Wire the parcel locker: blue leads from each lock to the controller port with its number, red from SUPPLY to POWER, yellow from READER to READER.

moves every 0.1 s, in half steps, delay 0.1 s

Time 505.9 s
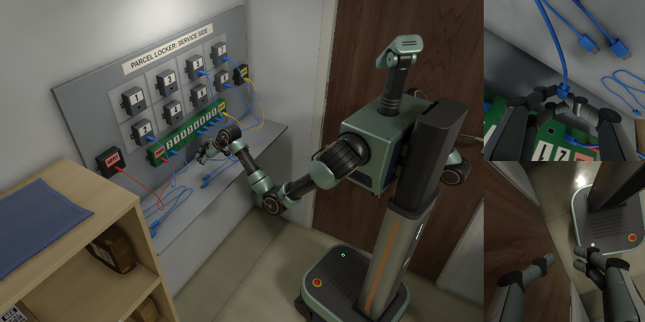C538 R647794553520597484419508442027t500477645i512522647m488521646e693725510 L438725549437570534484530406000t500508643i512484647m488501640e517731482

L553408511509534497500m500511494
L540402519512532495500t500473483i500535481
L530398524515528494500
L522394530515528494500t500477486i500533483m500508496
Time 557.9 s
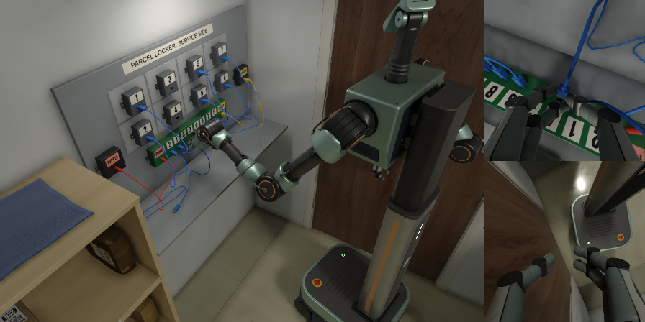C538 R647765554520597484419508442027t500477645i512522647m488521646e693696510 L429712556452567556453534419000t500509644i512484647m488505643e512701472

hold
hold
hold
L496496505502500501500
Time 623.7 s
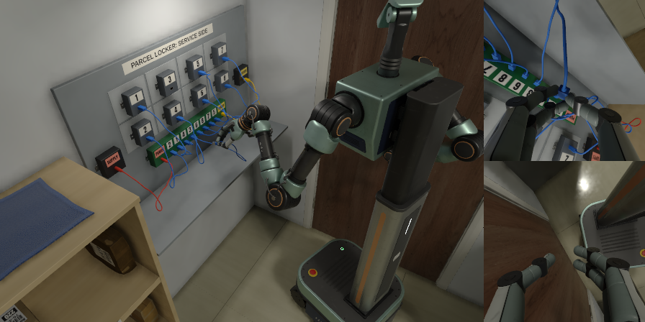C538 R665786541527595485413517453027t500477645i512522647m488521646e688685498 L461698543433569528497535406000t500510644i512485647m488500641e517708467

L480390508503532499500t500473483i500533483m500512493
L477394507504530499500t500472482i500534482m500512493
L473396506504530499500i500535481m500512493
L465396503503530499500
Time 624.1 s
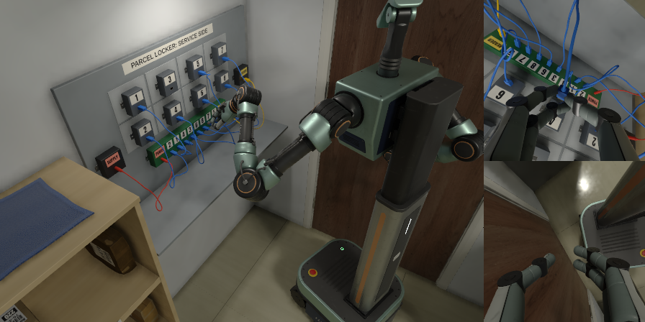C538 R665786541527595485413517453027t500477645i512522647m488521646e688685498 L457676545441568544475537410000t500508643i512484647m488503640e491679453

L457396503504530499500i500536481
L441398502504528499500t500475485i500533483m500508495
L427410504504526501500t500480489i500529486m500504498
L424436513502520501500t500482490i500528487m500503498
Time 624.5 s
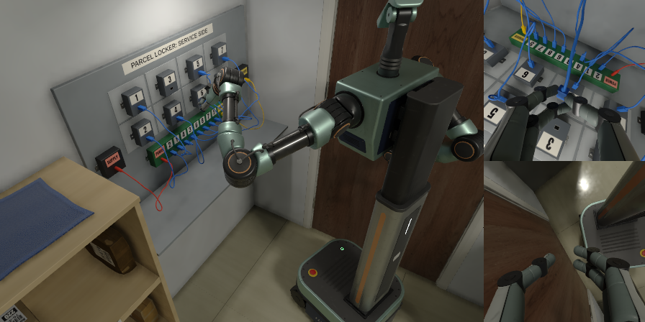C538 R665786541527595485413517453027t500477645i512522647m488521646e688685498 L448655545452567556458538418000t500508643i512485647m488504640e485656445

L426460522502512501500t500479488i500531485m500506497
L441480527t500475485i500533483m500509495
L459492522t500472482i500536481m500511493
L479496514
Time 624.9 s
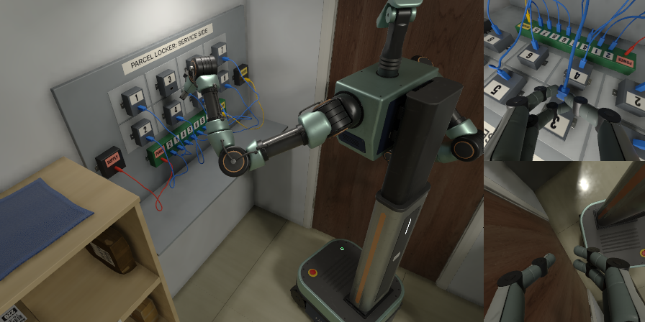C538 R665786541527595485413517453027t500477645i512522647m488521646e688685498 L433645549458566562450540423000t500509643i512485647m488503640e481665464

L487496508499500502500t500478487i500532484m500507496
L494498504t500483491i500528487m500502499
L497498501t500489495i500523490m500498501
Lt500490496i500522491
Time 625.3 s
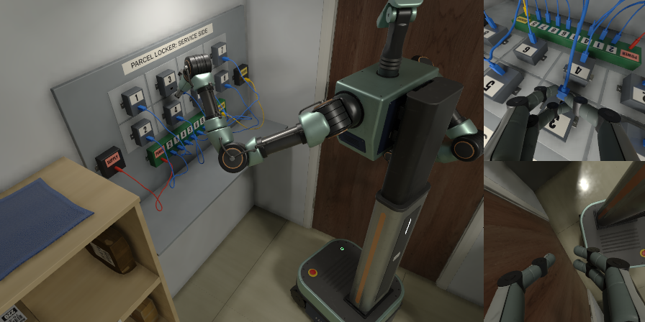C538 R665786541527595485413517453027t500477645i512522647m488521646e688685498 L429645551458566562449539423000t500509644i512485647m488504640e481666471

Lm500498501
hold
hold
Lt500487494
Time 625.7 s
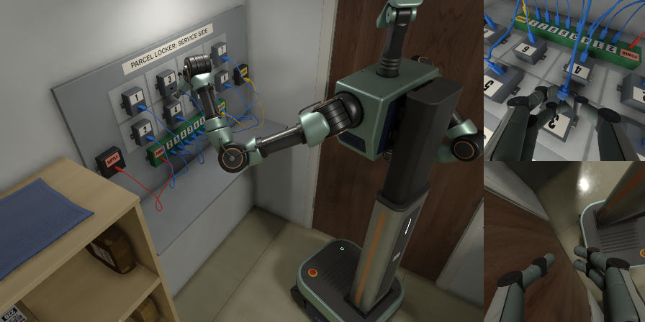C538 R665786541527595485413517453027t500477645i512522647m488521646e688685498 L429645551458566562449539423000t500510645i512485647m488502641e481667471

hold
L497496503500496500500
L489494509497492501500
L483494513496492501500
L482494517496492501500
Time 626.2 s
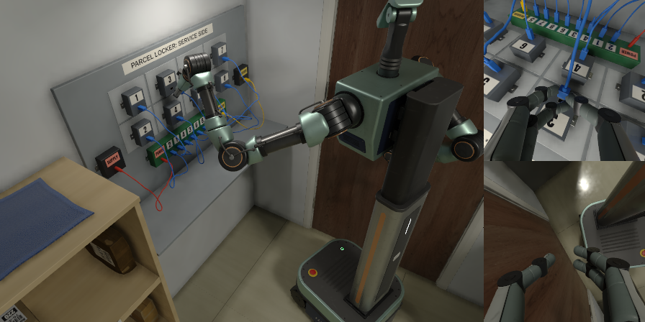C538 R665786541527595485413517453027t500477645i512522647m488521646e688685498 L427645552456567560452538421000t500510645i512485647m488501641e481667474

L488496511497492501500
hold
L503496499
hold
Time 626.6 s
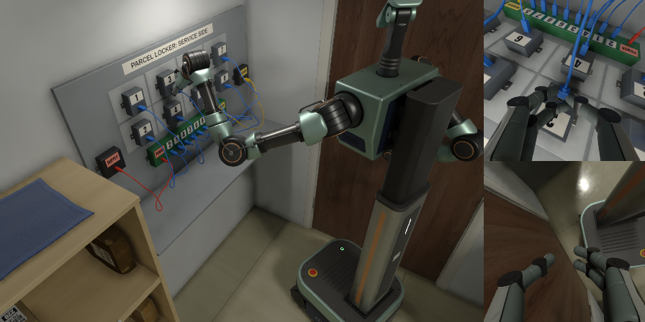C538 R665786541527595485413517453027t500477645i512522647m488521646e688685498 L424645554453568557455537419000t500510645i512485647m488501641e481668481

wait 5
L504496499
hold
hold
L502496501
L499496502
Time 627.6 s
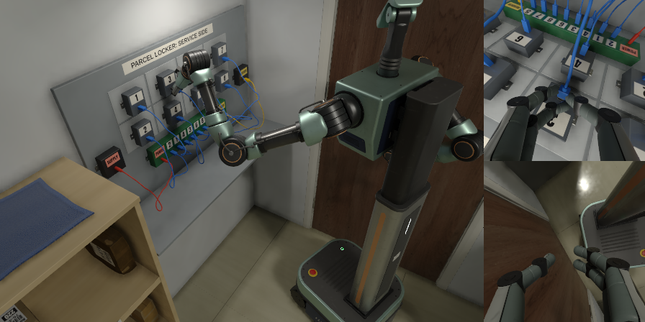C538 R665786541527595485413517453027t500477645i512522647m488521646e688685498 L425644554453567557455537419000t500510645i512485647m488501641e481668482

L497496503
L497498503
L497498503
L497498503
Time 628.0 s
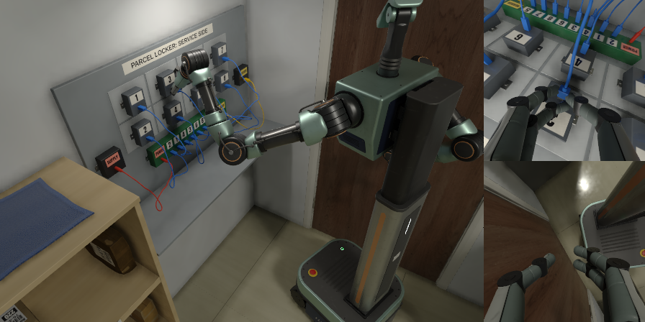C538 R665786541527595485413517453027t500477645i512522647m488521646e688685498 L424644554453567557455537419000t500510645i512485647m488501641e481667483

L496498505
L496500505t500484492i500524489m500503499
L496500505t500480489i500526487m500505497
Lt500477487i500529486m500508496
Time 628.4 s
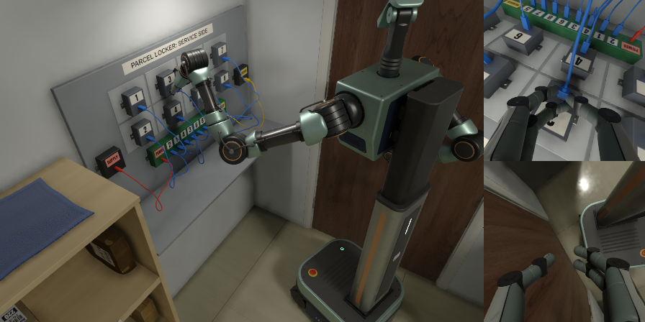C538 R665786541527595485413517453027t500477645i512522647m488521646e688685498 L423644555453567557455537419000t500510645i512485647m488502641e481667484

Lt500474484i500531483m500509494
Lt500472482i500534481m500511493
Lt500471481i500535480m500511493
L499500504
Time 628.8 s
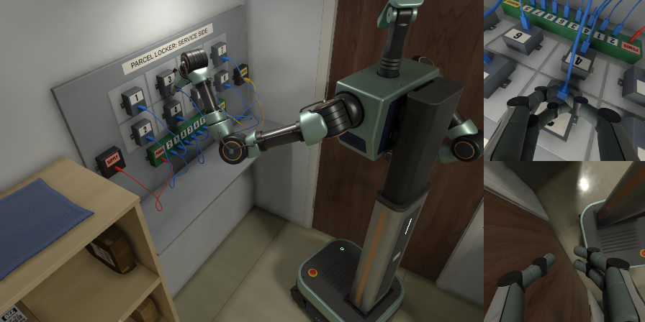C538 R665786540527595485413517453027t500477645i512522647m488521646e688685498 L423644555453568557455537419000t500509644i512485647m488504640e481667484

Li500536480
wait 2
L496500505
L492502510
L490504511
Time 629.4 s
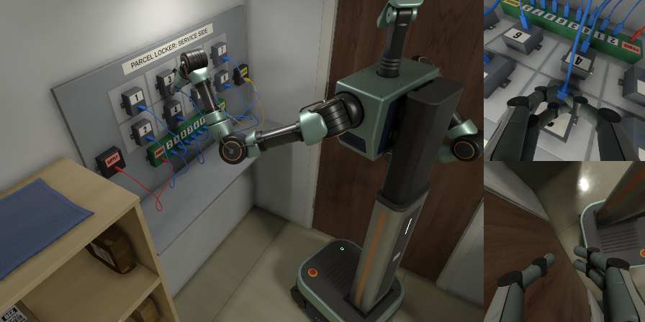C538 R665786541527595485413517453027t500477645i512522647m488521646e688685498 L422644555453568557455537419000t500509644i512485647m488505640e481667485

L487504513
L484506516
L482508517
L480510517
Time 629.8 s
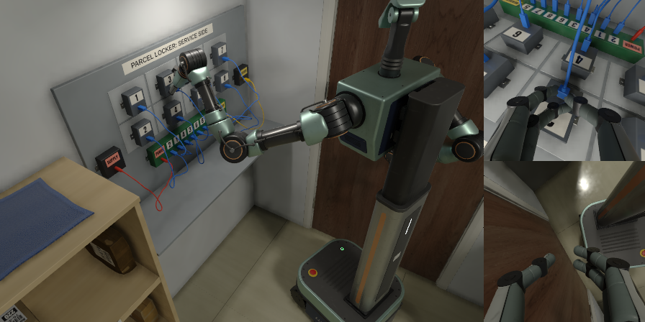C538 R665786540527595486413517453027t500477645i512522647m488521646e688685498 L422644556453568557455537419000t500509643i512485647m488505640e481667486

L482510517t500470480i500533484
hold
hold
hold
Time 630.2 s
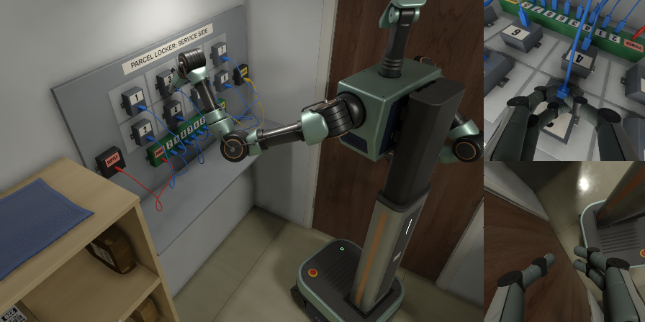C538 R665786540527595486413517453027t500477645i512522647m488521646e688685498 L421644556453567557455537419000t500508643i512485647m488505640e481667488

L496504507t500484492i500518493m500505497
L504498501t500501500i500501500m500501500
L504498499t500502500i500499500m500499500
L506498500t500502500i500498500m500497500
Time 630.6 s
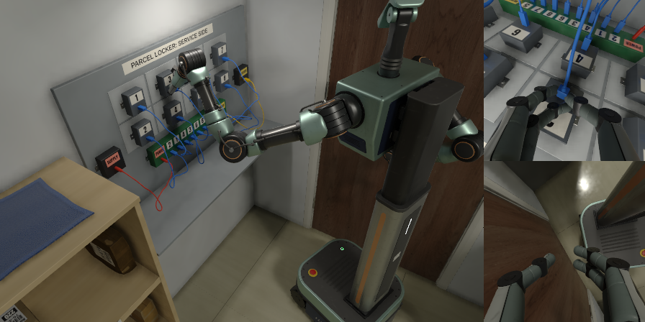C538 R665786541527595485413517453027t500477645i512522647m488521646e688685498 L421644556453567557455537419000t500510644i512484648m488505640e481667486

L507498498t500503499i500497499m500496500
L507498498t500508501i500493499m500485503
L509496497t500510501m500481505
L513492494t500508502i500497500m500481506
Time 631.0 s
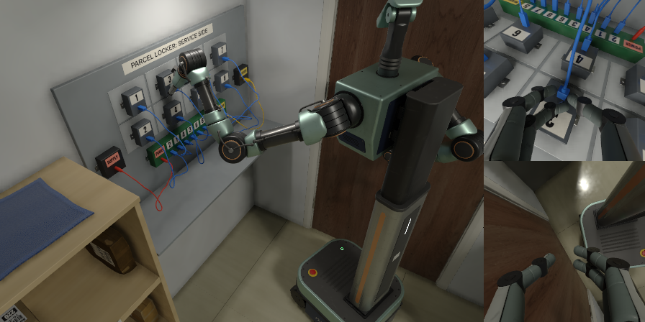C538 R665786541527595485413517453027t500477645i512522647m488521646e688685498 L421644556453567557455537419010t500515644i512479647m488497641e481667485

L516484489t500505501m500486504
L522478484i500502500
L532472479m500495501
L540468473t500505501i500497500m500494501
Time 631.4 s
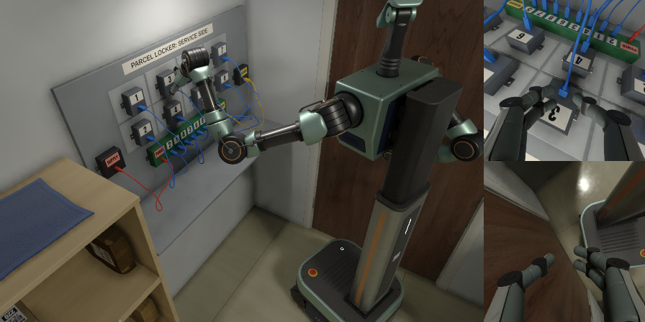C538 R665786541527595485413517453027t500477645i512522647m488521646e688685498 L425642553453567557455537419025t500522645i512478647m488481646e481667483

L549466474500502500500t500513501i500488500m500486501
L561466474502504501500t500513500
L580466475501508503500
L595470478503510503500
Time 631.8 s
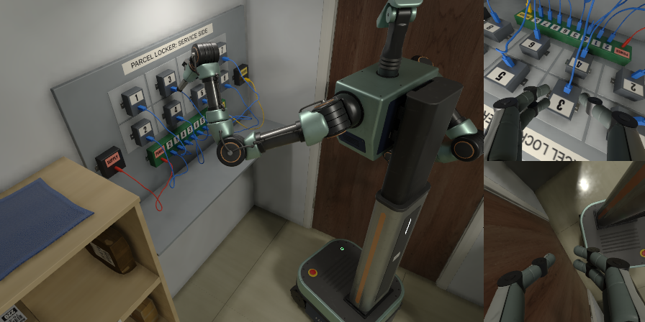C538 R665786541527595485413517453027t500477645i512522647m488521646e688685498 L435635548453567558453537420047t500533646i512469647m488469647e479664477

L604472479503510503500
L607472480503512503500
L605474482503512503500
L605474482503512503500
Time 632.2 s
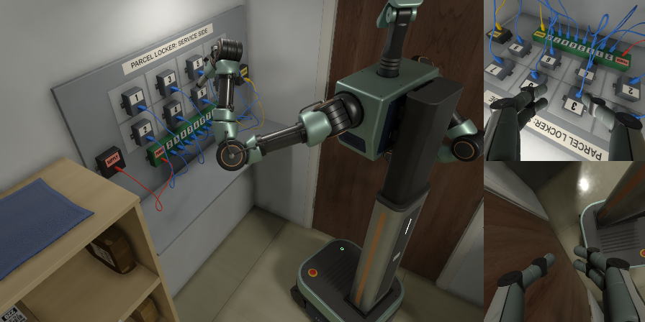C538 R665786541527595485413517453027t500477645i512522647m488521646e688685498 L456630544456564563446537424052t500535645i512466647m488467647e479658464

L607472480505512504500
L603472481505512504500
L585478485503512503500
L562482491
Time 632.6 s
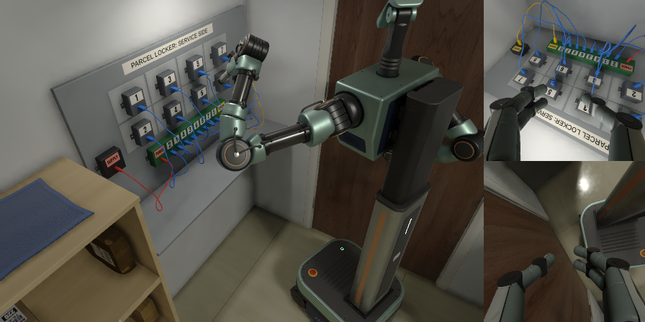C538 R665786541527595485413517453027t500477645i512522647m488521646e688685498 L476625539459561568440537430052t500535645i512466647m488467647e481649451

L535490497502504501500
L511496504500502500500
hold
hold
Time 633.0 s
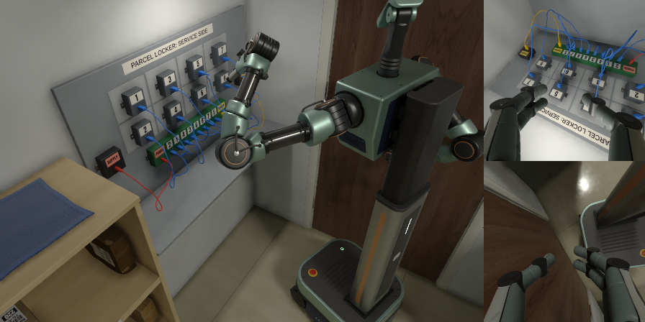C538 R665786541527595485413517453027t500477645i512522647m488521646e688685498 L483623538460560569438537431052t500535645i512466647m488467647e481647451

hold
hold
B500500501
B499503511
B497509528
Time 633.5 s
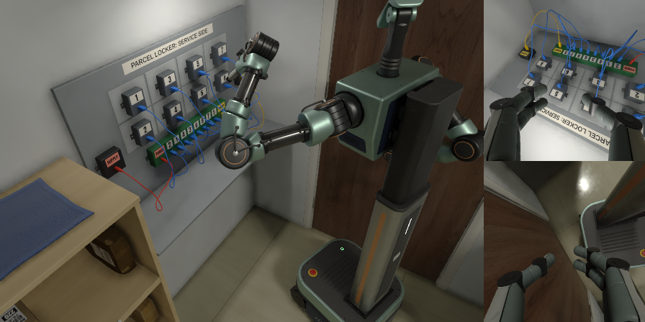C538 R665786541527595485413517453027t500477645i512522647m488521646e688685498 L482623538460560569438537431052t500535645i512466647m488467647e480648453

B494514546
B492517557
B493517556
B494515548
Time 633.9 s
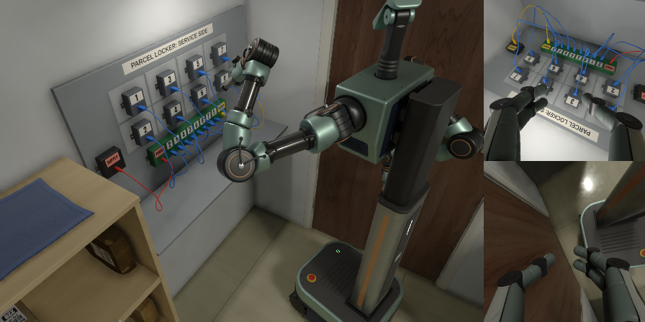C538 R658786542528595488419517444027t500477645i512522647m488521646e686685502 L476623519453560564446537425052t500535645i512466647m488467647e484648434

B496509532
hold
hold
hold
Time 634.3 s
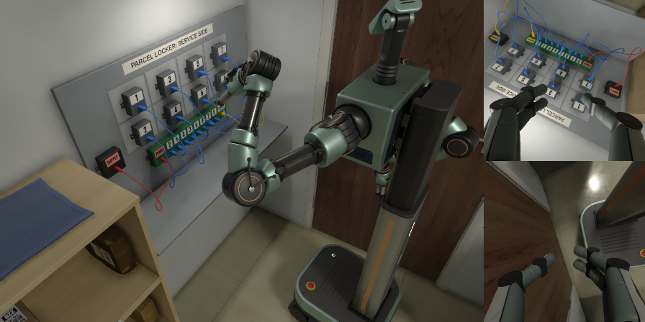C538 R651786541530595492425518436027t500477645i512522647m488521646e683685505 L473623500447560560453538420052t500535645i512466647m488467647e489648418

hold
hold
hold
hold
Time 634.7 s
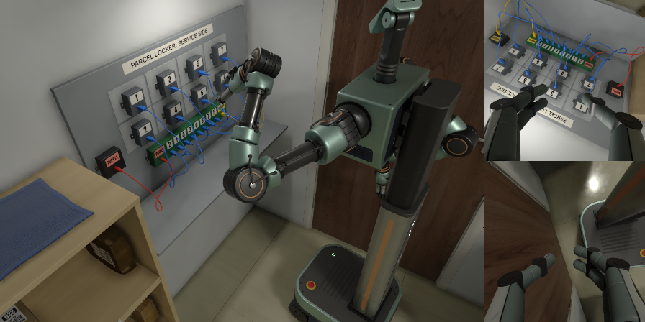C538 R652786542529595491425517436027t500477645i512522647m488521646e683685505 L473623502447560559453537420052t500535645i512466647m488467647e489648418

hold
hold
hold
R482488515501500503500
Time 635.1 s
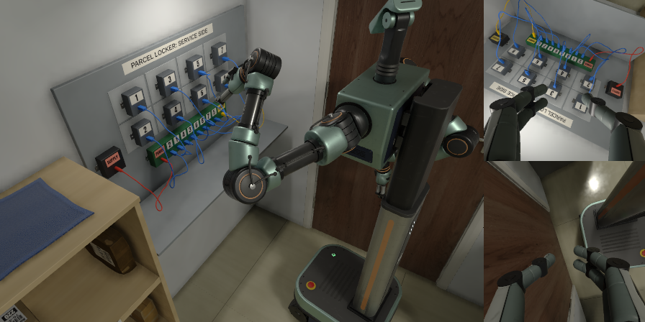C538 R651786542529595491425517436027t500477645i512522647m488521646e683685505 L473623502447560559453537420052t500535645i512466647m488467647e489648418

R460474531503498505500
R438460547504498508500
R428454554503498509500
R423450561505498512500
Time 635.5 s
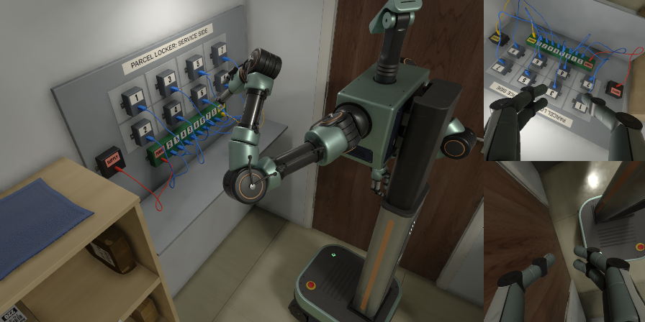C538 R644782547527596493425516436027t500477645i512522647m488521646e681688505 L473623502447560559453537420052t500535645i512466647m488467647e489648418

R421450563505498512500
R424450559505498512500
R422450559504498514500
R421450561503496516500
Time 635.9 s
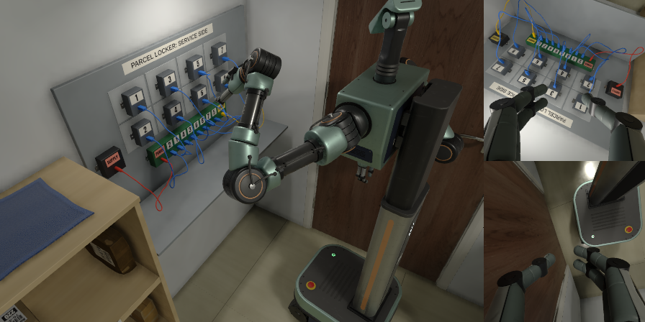C538 R628772560519598496425512435027t500477645i512522647m488521646e675697511 L473623502447560559453537420052t500535645i512466647m488467647e489648418

R423452561503496516500
R423452561504498514500
R423450563506498515500
R425448564507498517500
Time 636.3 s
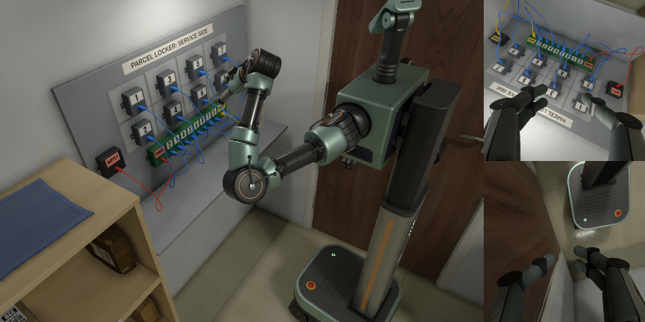C538 R612762572508600499425506434027t500477645i512522647m488521646e668707522 L473623502447560559453537420052t500535645i512466647m488467647e489648418

R430448561507500517500
R430444559509502518500
R430442559512504521500
R428440559514506521500
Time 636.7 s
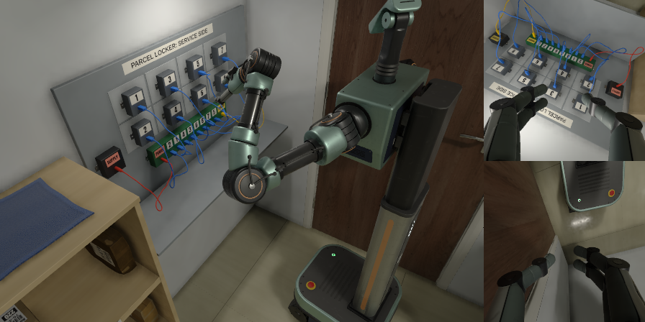C538 R596751585497600505425501434027t500477645i512522647m488521646e658715536 L473623502447560559453537420052t500535645i512466647m488467647e489648418

R431438556513508523500
R431434556513508523500
R434436554513508523500
R433434552511508525500
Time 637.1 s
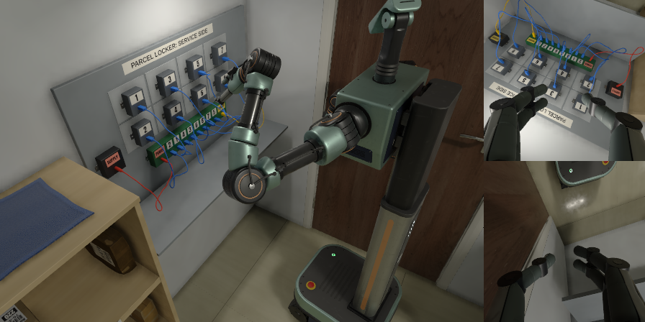C538 R581738598482597515422495438027t500477645i512522647m488521646e648718548 L473623502447560559453537420052t500535645i512466647m488467647e489648418

R432432554511506525500
R435430552510504522500
R435430552508502520500
R435428552509502518500
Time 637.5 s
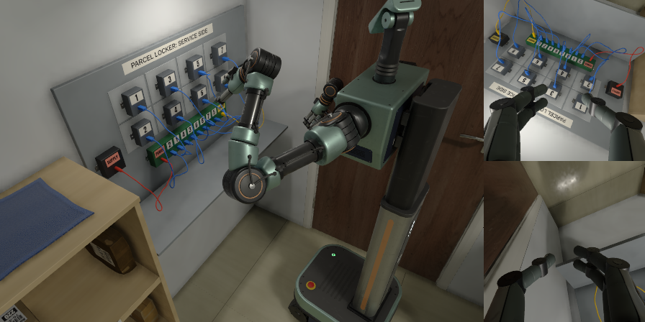C538 R566725609468592523421487441027t500477645i512522647m488521646e638719560 L473623502447560559453537420052t500535645i512466647m488467647e489648418

R435430550507500517500
R435430552507500517500
R436430553508500515500
R435430552508502515500
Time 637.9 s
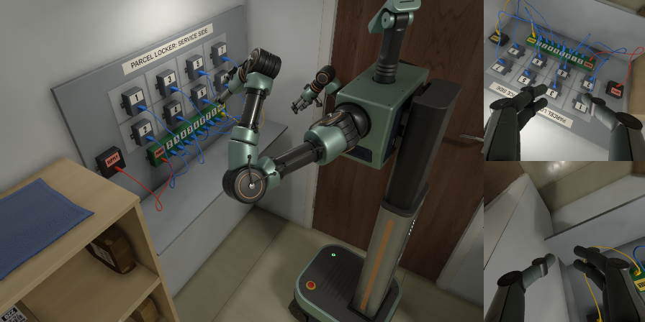C538 R552710620457586528422481440027t500477645i512522647m488521646e624715572 L473623502447560559453537420052t500535645i512466647m488467647e489648418

R433430552508502515500
R431430551508502515500
R431432551508500513500
R428432552508500513500
